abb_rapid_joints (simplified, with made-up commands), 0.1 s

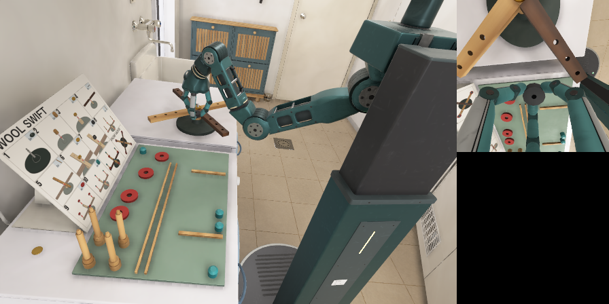R joints -65 50 96 -12 -108 -169, 319 467 148, -1 -1 -100, -69 -73 1, 29, tips 0 -22 151, 20 12 152, -20 11 152. Torso joints 589. Base. Camera -563 505 621, 79 -17 -58, -12 -99 12
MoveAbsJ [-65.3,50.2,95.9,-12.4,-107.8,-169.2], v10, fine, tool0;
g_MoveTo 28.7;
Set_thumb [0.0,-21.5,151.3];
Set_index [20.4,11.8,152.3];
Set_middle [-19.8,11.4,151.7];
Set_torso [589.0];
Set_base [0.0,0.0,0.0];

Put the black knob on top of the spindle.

MoveAbsJ [-60.2,53.1,87.5,-12.5,-102.1,-167.8], v400, fine, tool0;
g_MoveTo 14.0;
Set_thumb [0.0,10.4,132.4];
Set_index [-19.5,-11.2,118.4];
Set_middle [19.2,-9.6,121.7];
Set_base [-0.1,0.0,0.0];
